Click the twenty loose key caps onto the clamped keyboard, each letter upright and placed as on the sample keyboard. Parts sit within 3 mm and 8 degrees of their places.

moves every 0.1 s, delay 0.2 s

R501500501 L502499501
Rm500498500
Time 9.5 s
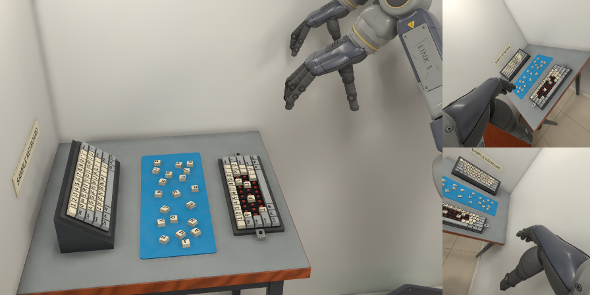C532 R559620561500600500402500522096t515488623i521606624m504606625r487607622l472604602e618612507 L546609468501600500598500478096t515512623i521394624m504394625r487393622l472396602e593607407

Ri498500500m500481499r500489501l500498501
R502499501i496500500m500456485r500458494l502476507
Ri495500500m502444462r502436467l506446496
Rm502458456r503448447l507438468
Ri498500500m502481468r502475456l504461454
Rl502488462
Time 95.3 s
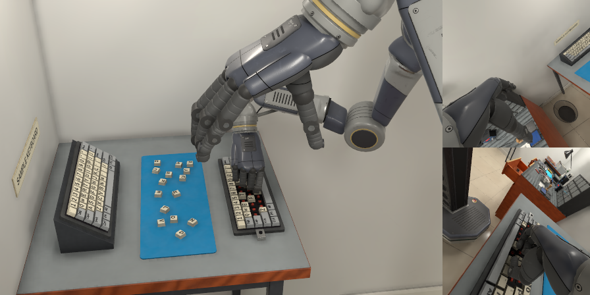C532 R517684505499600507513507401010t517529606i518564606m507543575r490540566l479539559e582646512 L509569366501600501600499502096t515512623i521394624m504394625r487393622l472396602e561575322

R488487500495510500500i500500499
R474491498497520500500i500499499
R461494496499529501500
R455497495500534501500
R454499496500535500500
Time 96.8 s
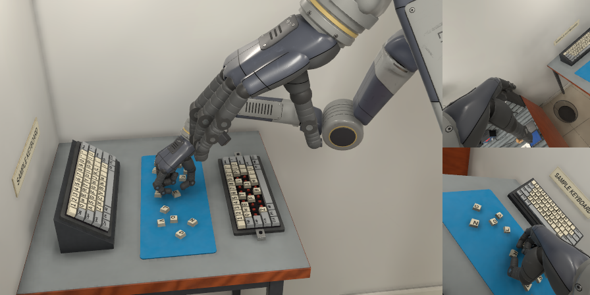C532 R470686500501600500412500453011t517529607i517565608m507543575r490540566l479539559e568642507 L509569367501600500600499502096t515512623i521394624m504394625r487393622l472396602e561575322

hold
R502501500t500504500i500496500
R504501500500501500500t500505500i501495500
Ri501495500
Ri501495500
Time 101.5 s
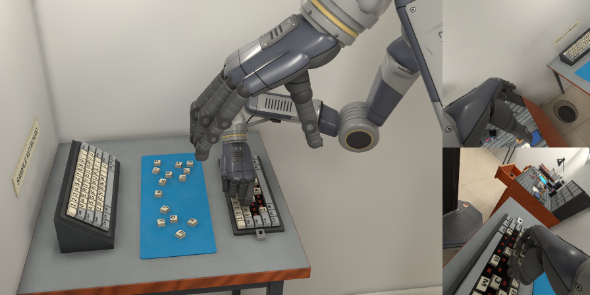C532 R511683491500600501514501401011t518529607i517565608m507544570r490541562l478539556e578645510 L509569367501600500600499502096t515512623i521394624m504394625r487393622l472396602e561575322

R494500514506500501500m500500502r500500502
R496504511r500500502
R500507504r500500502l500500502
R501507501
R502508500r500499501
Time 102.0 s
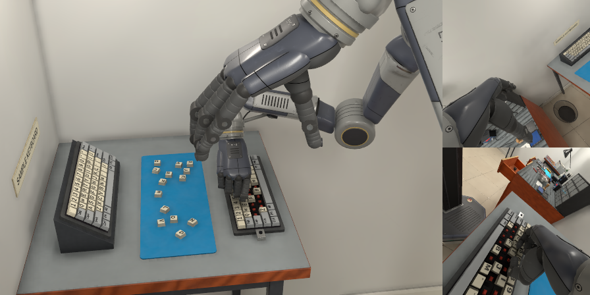C532 R509683496499600507513507401010t518529607i518565607m506544574r490541565l479539558e576644512 L509569367501600500600499502096t515512623i521394624m504394625r488393622l472396602e561575322

R502508500r500499501
R502505501i500502502
R502497502499500500500i499503503
R500489502498500500500
R494485500496503500500
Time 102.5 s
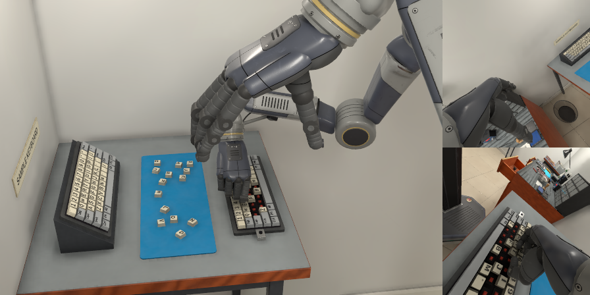C532 R509684496499600506513506401010t518529607i518564607m506544574r490540566l479539559e576644512 L509569367501600501600499502096t515512623i521394624m504394625r487393622l472396602e561575322

R485486497495507500500
R469490492496514500500i500499500
R453494489498520500500
R446497487500523500500
R444499487500524500500
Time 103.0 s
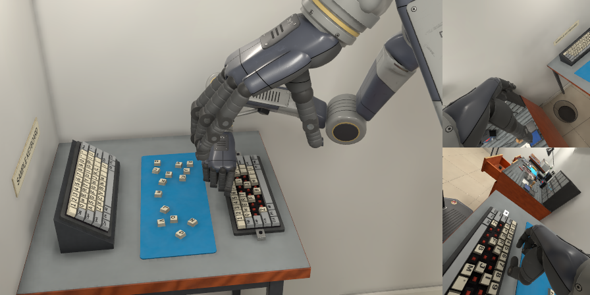C532 R495678493500600500493500400011t518529607i517565608m506544574r490540566l479539559e567640513 L509569367501600500600499502096t515512623i521394624m504394625r487393622l472396602e561575322

R445502487500524501500i500500499
R448506487500523501500
R462514490500517501500
R478521495501511501500
R491519499
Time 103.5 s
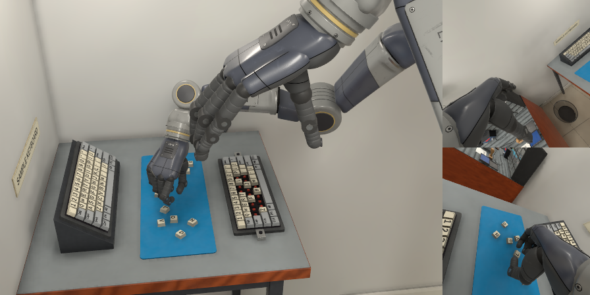C532 R468681485501600499455500411011t518529607i517565608m506544574r490540566l479539559e552631508 L509569367501600500600499502096t515512623i521394624m504394625r488393622l472396602e561575322

R498512500
R501505500
R502502500500500501500
hold
hold
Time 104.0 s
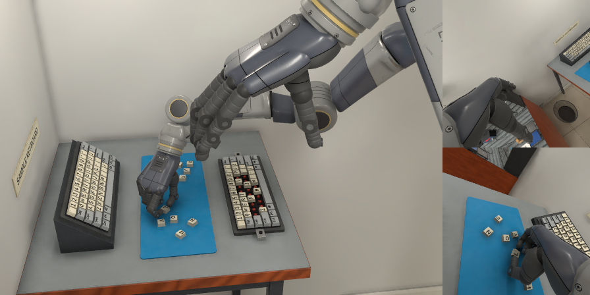C532 R465687485500600500451500413011t518529607i517565608m506544574r490540566l479539559e551631507 L509569367501600500600499502096t515512623i521394624m504394625r487393622l472396602e561575322

hold
Rt500505500i501495500
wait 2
Ri500495500
Rt500498500i500499500
Rt500499499i500498499r500500499
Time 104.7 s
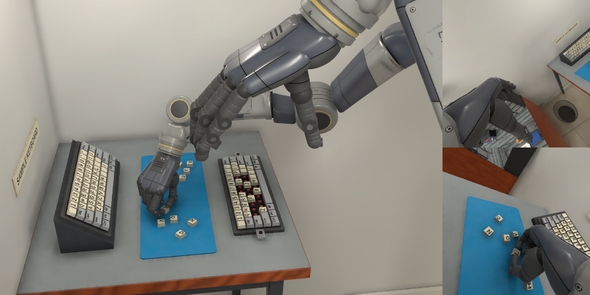C532 R465687485500600500451500413005t518533607i518561608m506544574r490540566l479539559e552631507 L509569367501600500600499502096t515512623i521394624m504394625r487393622l472396602e561575322

Rt501503497i501496497m500500497r500500497l501501498
Rt501505497i501495497
R501496501m500500497r500500497l501500497
R501492501t500506498i501493498m500500497r500500497l500500498
R503488501500503500500m500500497r500500497l500500498
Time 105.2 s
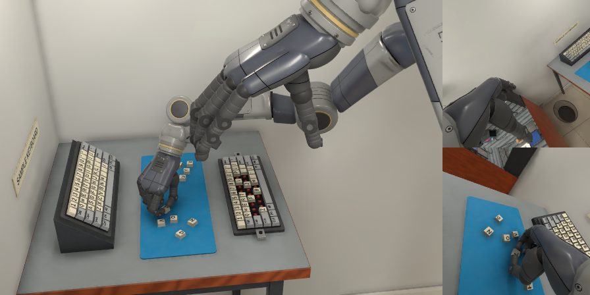C532 R465687485500600500451500413005t518532606i518560607m506544571r490540564l479540557e552631507 L509569367501600500600499502096t515512623i521394624m504394625r487393622l472396602e561575322

R506485503500508500500m500500497r500500497l500500498
R512485508499516500500m500500497r500500497l500501498e523516505
R520487513500527500500
R526491515500535500500i501494496m500500497r500501497l500501498
R527493516500538500500
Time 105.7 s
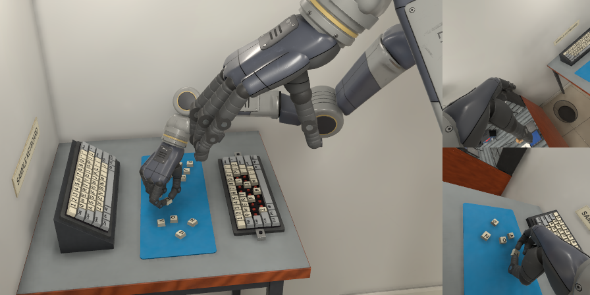C532 R468681487500600500435500424004t518532607i518559608m506544567r490540559l479540554e562638508 L509569367501600501600499502096t515512623i521394624m504394625r487393622l472396602e561575322

R526495516500539500500m500500497l500501498
R525496516500539500500
R526498516500538500500m500501498r499501499
R526499517500538500500
R526500517500538500500
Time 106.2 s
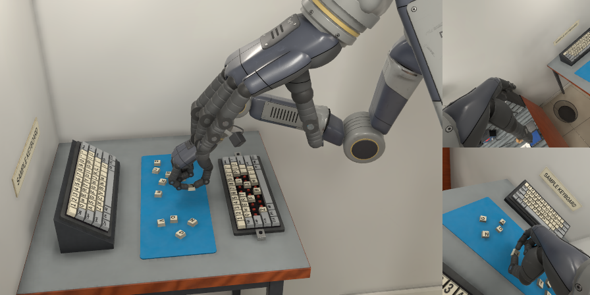C532 R483678496500600500401500485004t518532607i518559608m506544563r490541557l478542552e584649499 L509569367501600500600499502096t515512623i521394624m504394625r487393622l472396602e561575322

R526500516501538499500r500502499l500500499
R526500516501539499500
R526501517500539500500
R526502517500538500500
R526503517500538499500
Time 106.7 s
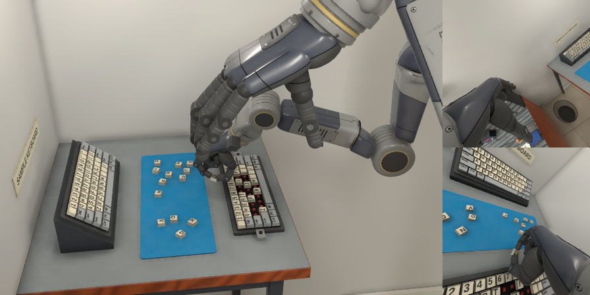C532 R497678505499600500417499555005t518532607i518559608m506545562r490543556l478542551e595651493 L509569367501600500600499502096t515512623i521394624m504394625r488393622l472396602e561575322

R526504517500538499500
R525506516500538499500
R521507513500532499500
R514509509500521499500
R508507505500511499500
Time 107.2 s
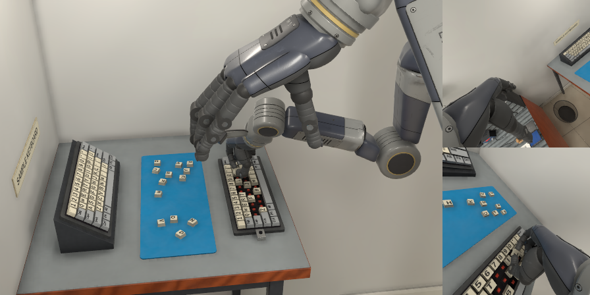C532 R510680515499600500473500596005t518532607i518559608m506545562r490543556l478542551e594651493 L509569367501600501600499502096t515512623i521394624m504394625r487393622l472396602e561575322

R503503502500504499500
hold
hold
R501500500500500500500
hold
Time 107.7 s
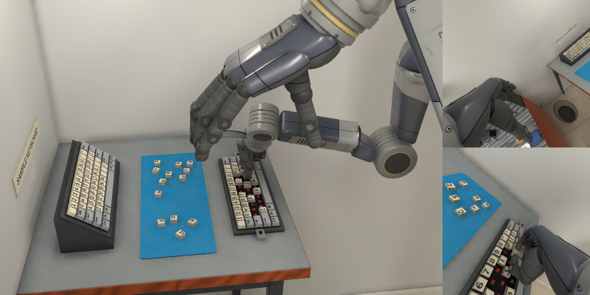C532 R513682516500600500487500599005t518532607i518559608m506545562r490543556l478542551e593651493 L509569367501600500600499502096t515512623i521394624m504394625r487393622l472396602e561575322

hold
R500501500500498500500
R499502501500497500500
R500502501
R501502501t499506496i501494497
hold
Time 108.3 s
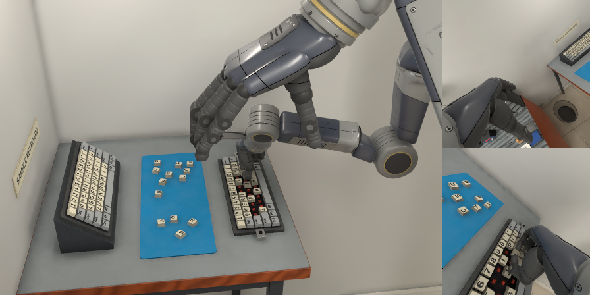C532 R513683516500600501485499599005t518532607i518559608m506545562r490543556l478542551e593651493 L509569367501600500600499502096t515512623i521394624m504394625r488393622l472396602e561575322

hold
hold
Rt500503498i501496498
Rt501500500i500499500
Rt500498500i500501500
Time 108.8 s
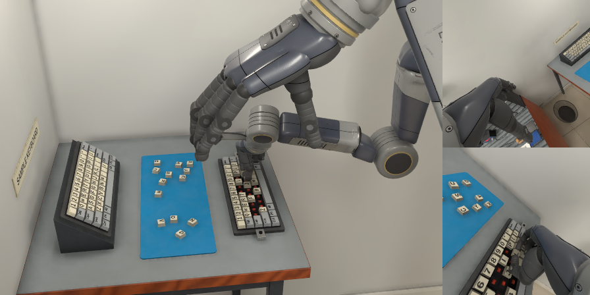C532 R513683516500600501485499599005t517533607i518560608m506545562r490543556l478542551e593651493 L509569367501600500600499502096t515512623i521394624m504394625r487393622l472396602e561575322

Rt500497500i499503500
Rt500495500i500505500
Rt500497500m500499502r500499502l500499501
Rt500499500i500503500m500499506r500498504l500499504
Rm500500507r500497505l501498506
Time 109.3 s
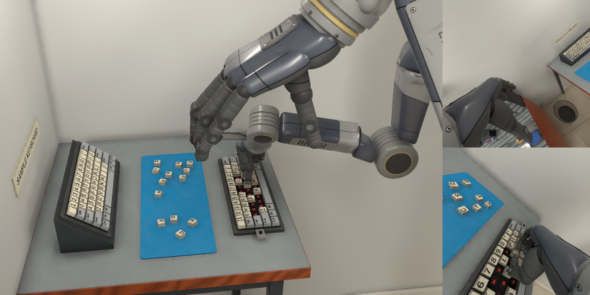C532 R513683516500600501485499599011t518528607i518564608m506545563r490543556l478541551e594651493 L509569367501600500600499502096t515512623i521394624m504394625r488393622l472396602e561575322

R501498499499500500500m500500506r500499506l501500504
R502495498497500500500m500500506l501500502
R504496494495499500500r500500504l500500502
R507499488494500499500m500500503r500500502
R507502487495500499500r500500502
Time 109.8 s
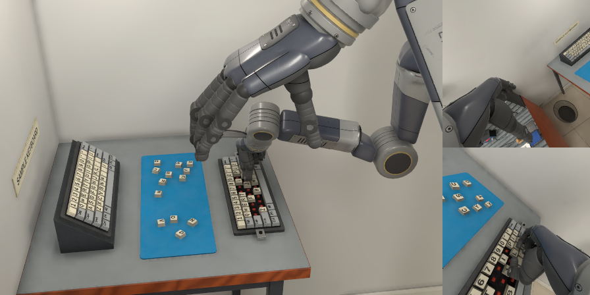C532 R513682515500600496484504599011t518528607i518565608m506544573r490541563l478540556e594651493 L509569367501600500600499502096t515512623i521394624m504394625r487393622l472396602e561575322

R504506493m500500501r500500502l500500501
R502508498l501500501
R501508500
R501509501
Ri499502502l500499501
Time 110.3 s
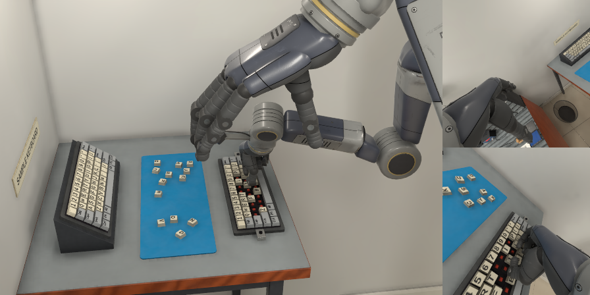C532 R515684511501600493485507599010t518528607i518564606m506544574r490541566l479540558e595651492 L509569367501600501600499502096t515512623i521394624m504394625r487393622l472396602e561575322

R501502500500500499500
R501494499501500499500i499503504
R499487497503499500500
R495485493505496501500i500501501
R487488484505490501500i500500499
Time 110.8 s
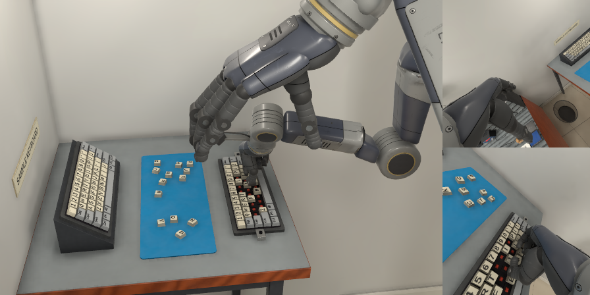C532 R514682511501600496484504599011t518528607i517566609m506544574r490541566l478539559e594651492 L509569367501600500600499502096t515512623i521394624m504394625r487393622l472396602e561575322

R477492473502484501500i500499499
R470495466500480500500i500499499
R467498464500479500500
R467499464500478500500e477495504
R468500464500478500500e477494504
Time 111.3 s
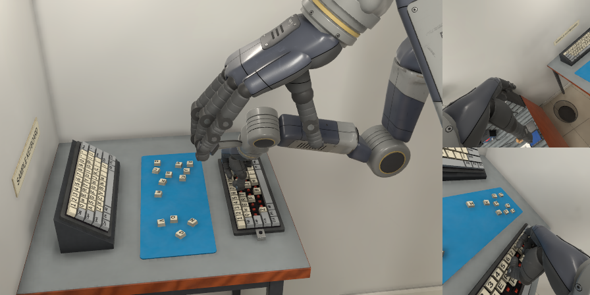C532 R501678496500600500456500590011t518528607i517565608m506544574r490540566l478539559e586650493 L509569367501600500600499502096t515512623i521394624m504394625r488393622l472396602e561575322

R469502465499478501500
R469505464499478501500
R474511470499482501500
R483518481499488500500
R492519491500494500500
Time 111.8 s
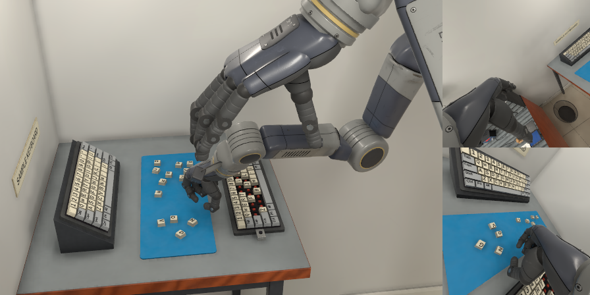C532 R484681476500600500424500565011t518528607i517565608m506544574r490541566l478539559e574647493 L509569367501600500600499502096t515512623i521394624m504394625r487393622l472396602e561575322

R498514497500498501500
R501508500
hold
R501500502
hold
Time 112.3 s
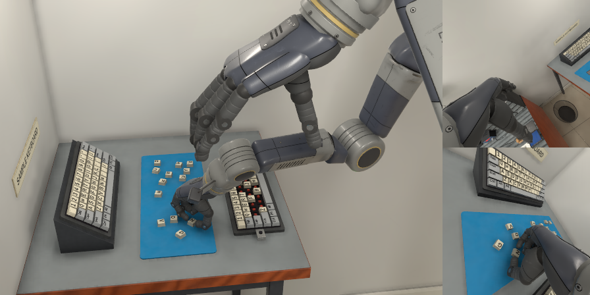C532 R482687473500600500421500561011t518528607i517565608m506544574r490541566l478539559e574647493 L509569367501600501600499502096t515512623i521394624m504394625r487393622l472396602e561575322

R501500501
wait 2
R501499501500501500500t500505500i501495500
hold
Ri501495500
Ri500495500
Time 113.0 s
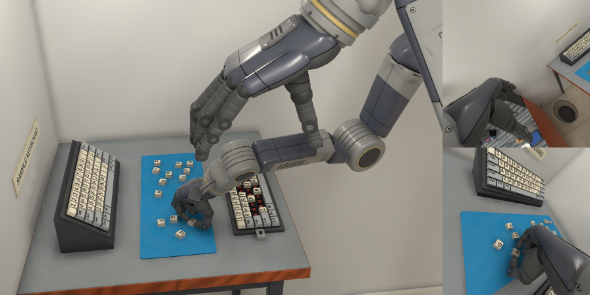C532 R482687474500600500421500562008t518530607i518563608m506544574r490541566l478539559e574647493 L509569367501600501600499502096t515512623i521394624m504394625r488393622l472396602e561575322

R501499501i500497500
Rt500499498i500498498r500500499
Rt501502497i501496497m500500497r500500497l501501498
R501499501t501505497i501495497
R501495501t500505498m500500497r500500497l501501497
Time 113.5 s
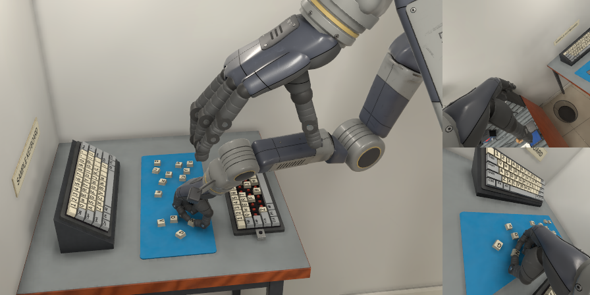C532 R482687474500600500421500562005t518532606i518559608m506544574r490541566l478539559e574647493 L509569367501600501600499502096t515512623i521394624m504394625r488393622l472396602e561575322

R501490501t500506497i501493497m500500497r500500497
R503486503499496500500m500500497r500500497l500500498
R507485506499490500500m500500497r500500497l500500498
R513487510500479500500m500500497r500500497l500500498
R518490514500469500500
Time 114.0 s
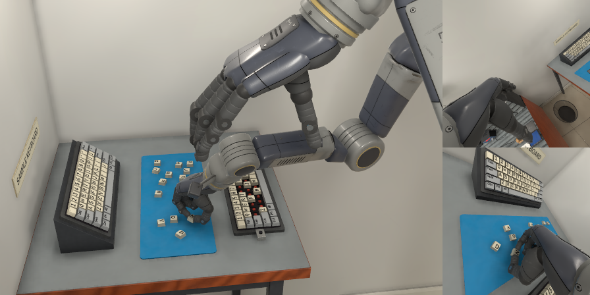C532 R483683474500600500419500558004t518532606i518559608m506544569r490541561l479540556e576647494 L509569367501600501600499502096t515512623i521394624m504394625r487393622l472396602e561575322

R520492517500465500500t499506497m500500497r500501497l500501498
R520494517500464500500
R520497517500463500500m500500497l500501498
R520498517500463500500
R520498517500463501500m500501498r499501499l500501499
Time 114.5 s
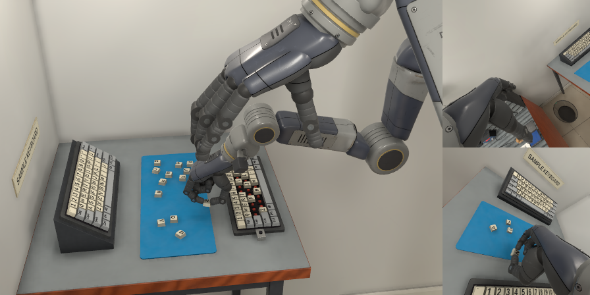C532 R492678482501600500400501503004t518533607i518559608m506544565r490541557l478541553e592651495 L509569367501600501600499502096t515512623i521394624m504394625r487393622l472396602e561575322

R521499516500463501500
R520500517500463500500
R520500517500462500500
R520500516500462500500
R520501516500463499500
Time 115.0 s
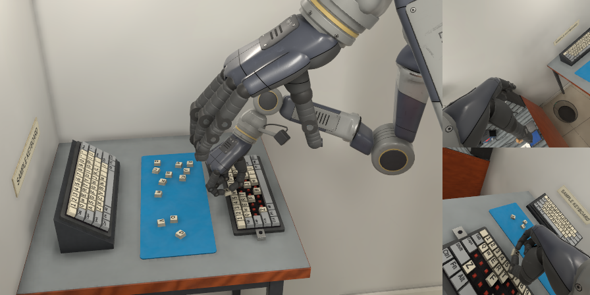C532 R503678491500600500421500438005t518533607i518559608m506545562r490542556l478542551e592651498 L509569367501600501600499502096t515512623i521394624m504394625r488393622l472396602e561575322

R521502517500463499500e484493523
R521503517500463500500
R520505517500464500500
R519506515500466499500
R514507511501475499500
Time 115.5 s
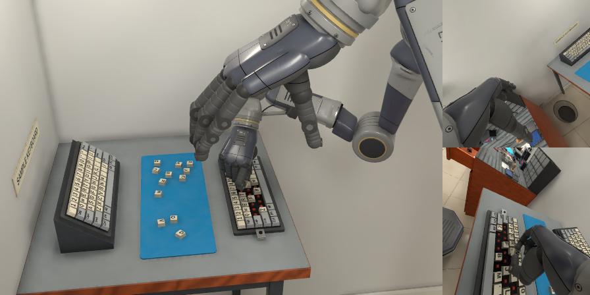C532 R513679500500600500480500402005t518533607i518559608m506545562r490542556l478542551e584647508 L509569367501600500600499502096t515512623i521394624m504394625r487393622l472396602e561575322

R509508506501485500500
R505505503500493500500
R502502501
hold
hold
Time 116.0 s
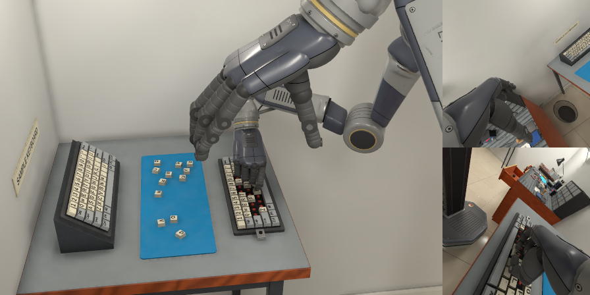C532 R518682505500600500513500401005t518533607i518559608m506545562r490542556l478542551e582646511 L509569367501600500600499502096t515512623i521394624m504394625r487393622l472396602e561575322

hold
R501500500500499500500
R502501501500497500500
R502502501
R501502501
hold
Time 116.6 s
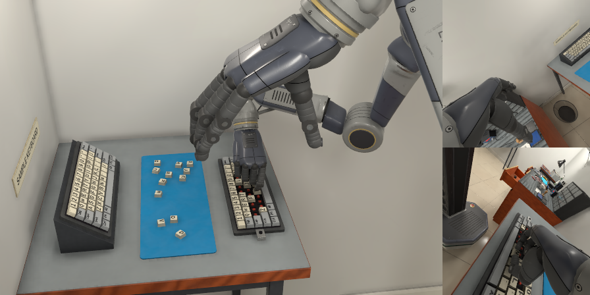C532 R519683505500600500515500401005t518533607i518559608m506545562r490542556l478542551e582646512 L509569367501600500600499502096t515512623i521394624m504394625r487393622l472396602e561575322

hold
hold
Rt500503498i501496498
Rt500499500i500499500
Rt500498500i500502500
Rt500496501i499503500
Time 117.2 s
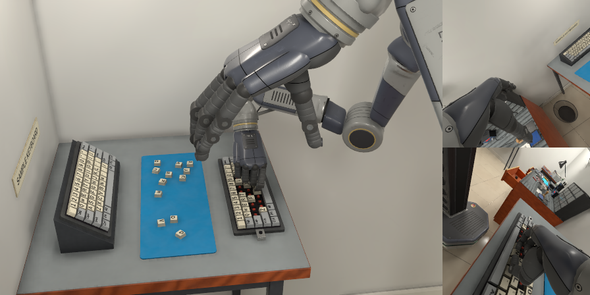C532 R519683505500600500515500401005t518532607i518560608m506545562r490542556l478542551e582646511 L509569367501600500600499502096t515512623i521394624m504394625r487393622l472396602e561575322

Rt500496501i499505500
Rt500498500i499504500m500499504r500499502l500499501
Rm500498507r500499504l501497503
Rm500499509l500499503
R501498501501500501500r500499506l501499505
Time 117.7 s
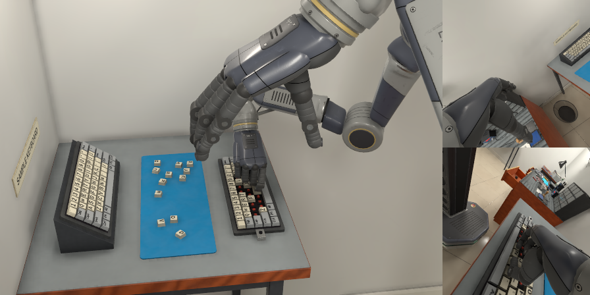C532 R519683505500600500515500401011t517528607i517565608m506544566r490541558l478541553e582646511 L509569367501600500600499502096t515512623i521394624m504394625r488393622l472396602e561575322

R500495502503500501500m500500505
R499495506504500501500m500500503r500499505l501499504
R496498513505500501500r500500502
R495502515505500501500r500500502
R498506508l500500501
